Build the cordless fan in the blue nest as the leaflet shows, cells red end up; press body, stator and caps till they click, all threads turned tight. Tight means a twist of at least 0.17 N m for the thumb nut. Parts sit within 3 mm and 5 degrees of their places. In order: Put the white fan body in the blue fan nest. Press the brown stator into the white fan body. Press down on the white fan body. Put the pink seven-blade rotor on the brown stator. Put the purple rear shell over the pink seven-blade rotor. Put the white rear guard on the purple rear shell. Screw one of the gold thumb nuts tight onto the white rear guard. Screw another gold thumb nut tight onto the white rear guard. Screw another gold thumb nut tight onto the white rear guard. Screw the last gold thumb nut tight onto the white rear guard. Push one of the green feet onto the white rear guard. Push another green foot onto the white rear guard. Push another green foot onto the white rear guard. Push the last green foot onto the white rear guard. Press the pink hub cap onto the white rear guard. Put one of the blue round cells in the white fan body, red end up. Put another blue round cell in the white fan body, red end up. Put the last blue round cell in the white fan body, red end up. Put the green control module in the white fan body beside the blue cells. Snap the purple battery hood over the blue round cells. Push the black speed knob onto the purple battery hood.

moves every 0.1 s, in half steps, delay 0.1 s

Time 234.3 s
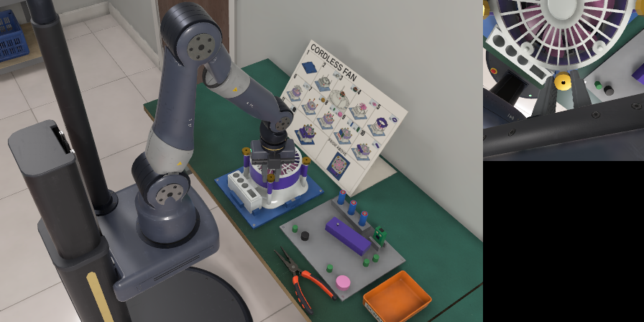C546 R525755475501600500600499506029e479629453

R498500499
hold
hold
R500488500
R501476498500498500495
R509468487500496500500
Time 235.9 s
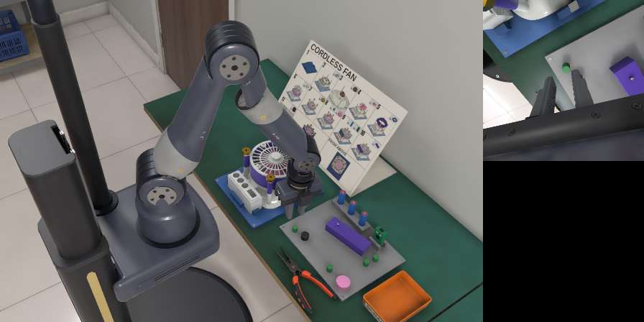C546 R541769453500600500593500538025e501637447

R499506497
hold
hold
R500516500
R499532502
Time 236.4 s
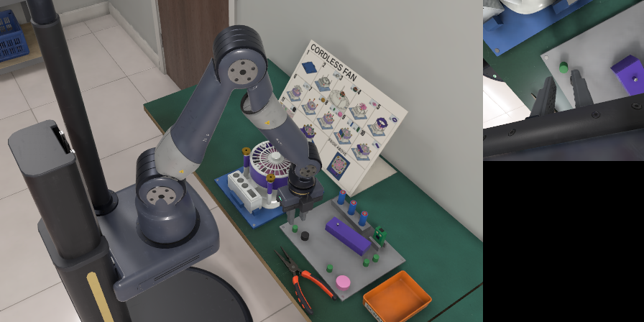C546 R542772452501600500593499538025e503638448

R499538502
R499534502
R500532500
R500526500
R498516499
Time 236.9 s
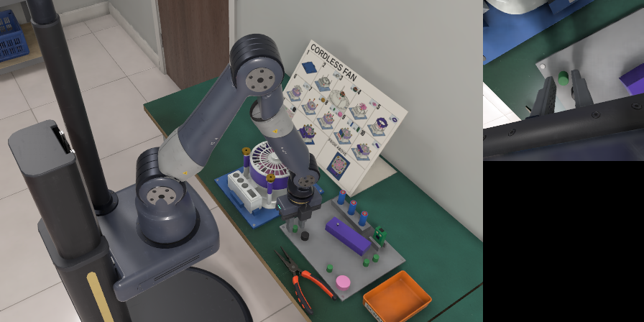C546 R542781452500600500593500537025e511644449

hold
hold
R500498500500498500475
hold
hold
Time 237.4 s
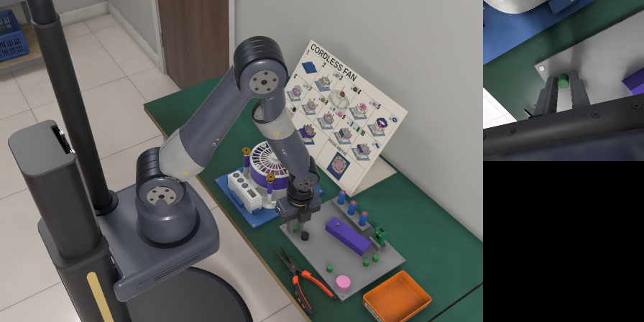C546 R542782453500600500592500538014e512644449

hold
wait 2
R498488499
R500474500
R498456503
R495442511
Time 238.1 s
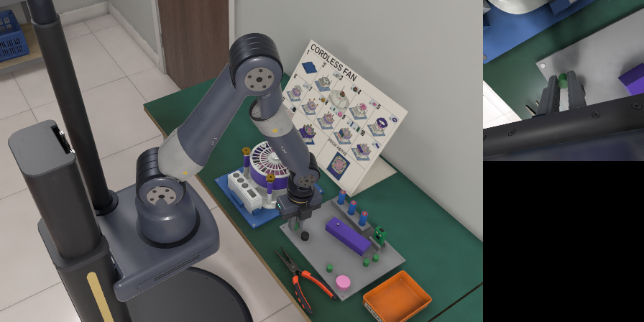C546 R542776453500600500592500538014e507641448

R490426527500496500500
R484418542500490500500
R480416554500486500500
R478418560502486501500
R475432567502486501500
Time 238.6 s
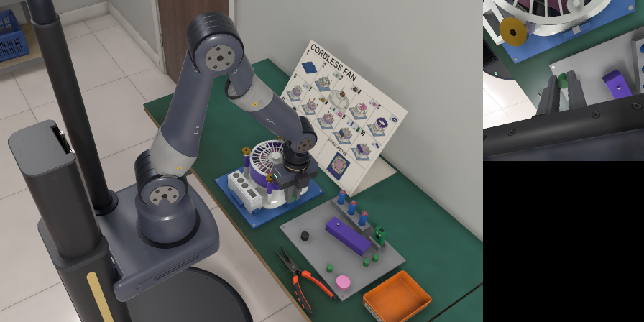C546 R537755465501600500589499546014e486630450

R470446579502484501500
R468468589500480500500
R467482595500478500500
R466490597502478501500
R465494594502478501500
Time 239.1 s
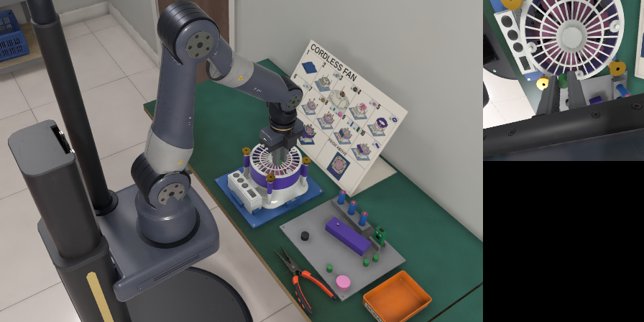C546 R528746489501600500579499562014e477629456

R466496593502476501500
R469500587502476501500
R475506567502484501500
R483510544
R493508522
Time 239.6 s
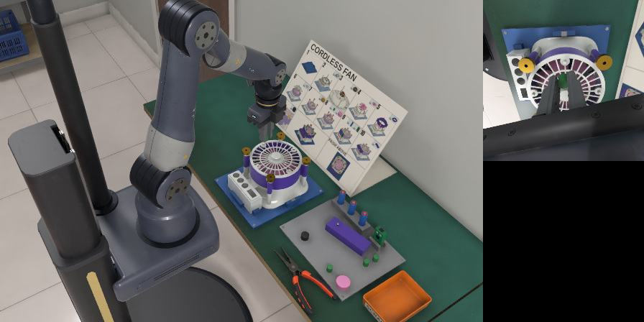C546 R521746509501600500568499573014e477630464

hold
hold
hold
R498516499
R498530499
R500532500
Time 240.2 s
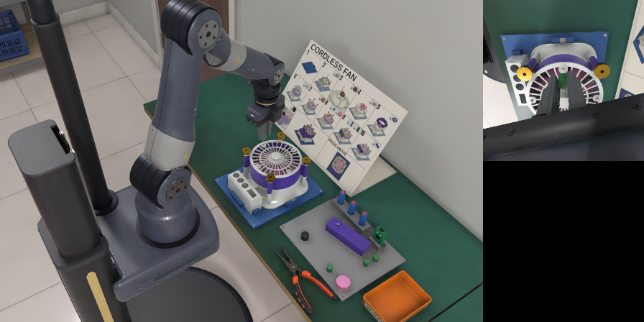C546 R521749510501600500568499573014e479632466

R500524500
R500522500
R499522497
R499514497
hold
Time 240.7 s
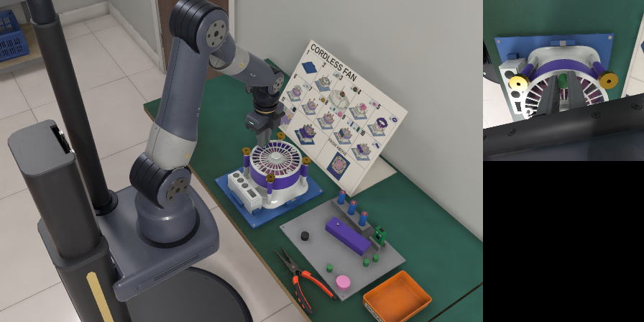C546 R521754510501600501568499573014e481633469

hold
R501504498
R501496498
R501494498
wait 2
R501496498500500500510
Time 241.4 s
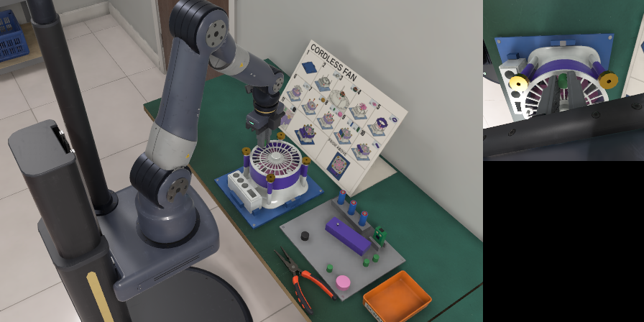C546 R521754510500600500568499573014e481633469

R500498500500500500506
R498500499
hold
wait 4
R501486498
R502470497500500500505
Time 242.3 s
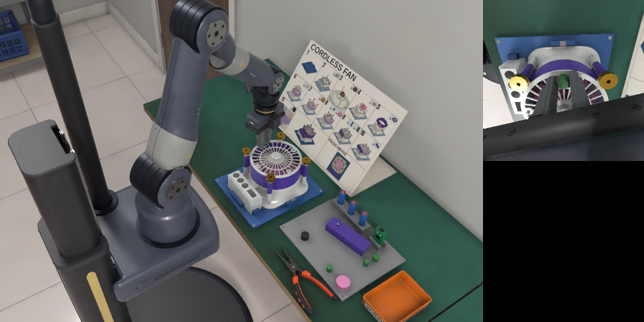C546 R521754510500600500568500573020e481633468

R508460481500498500500
R516460460
R529476433500496500500
R541496412500496500500
R544506402500494500500
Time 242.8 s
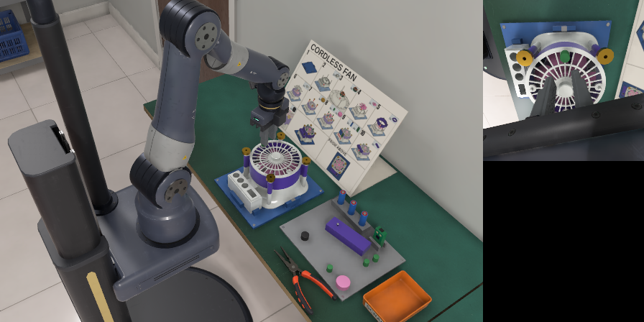C546 R526746500500600500566499575025e478629459

R544506402500494500500
R544510400498494499500
R544512402
R543520404498496499500
R543526404500494500500
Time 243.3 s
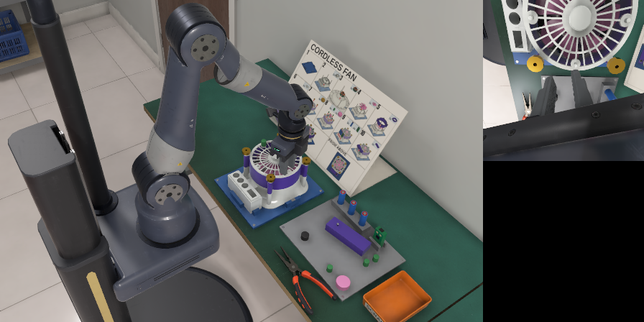C546 R538749473500600501563499578025e483630451

R543532404500494500500
R543534409498494499500
R544538407498494499500
R544538407498494499500
R541536407498494499500
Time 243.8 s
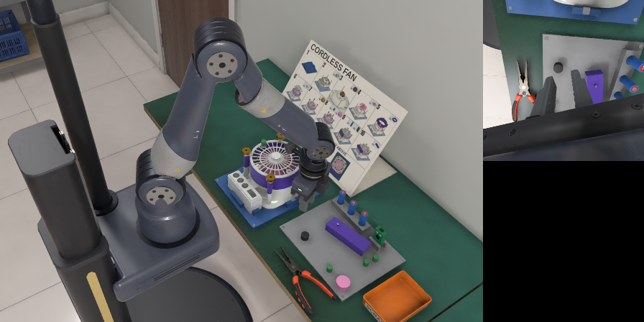C546 R549758447500600501558499581025e497635443

R543536408498494499500
R542536410498494499500
R540536416498494499500
R530534436
R518528462
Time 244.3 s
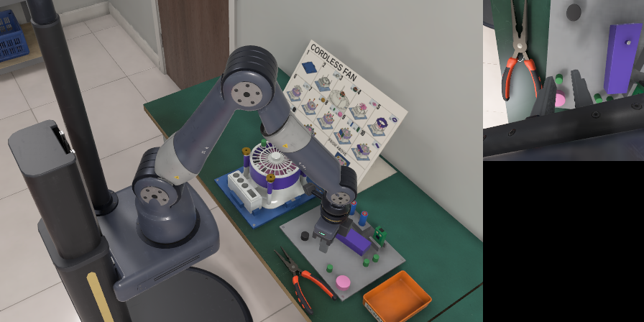C546 R560767424500600501554499584025e509643432

R508516481
hold
R500500500
hold
hold
